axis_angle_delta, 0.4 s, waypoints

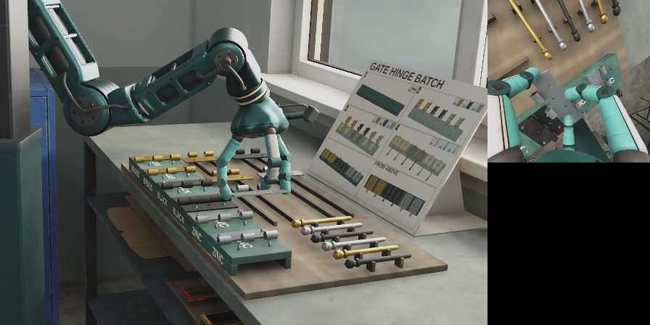R -16 -487 95, -31 -15 -94, -80 57 17, 69, tips 0 -60 152, 2 1 139, -57 33 152. Base. Camera -1248 -491 476, 96 3 -26, 5 -100 5

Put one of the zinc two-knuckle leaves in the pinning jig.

position: -12.0 0.2 0.0; rotation: 0.64 0.76 -0.10 0.3; gripper: 5.4; thumb: 0.0 4.0 -0.8; index: 0.0 0.0 0.0; middle: 5.6 -2.7 -1.6
base: 0.0 0.0 0.0
